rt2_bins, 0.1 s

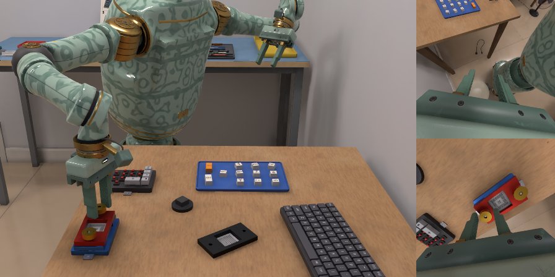R 434 -645 48, 0 -1 -100, 17 -99 1, 35. L 399 147 177, -7 -65 -76, -99 10 0, 47. Base. Camera 1041 -1162 531, -51 76 -40, 83 55 0

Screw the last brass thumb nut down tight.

0 128 128 128 127 129 169 175 128 128 128 128 128 128 146 128 128 128
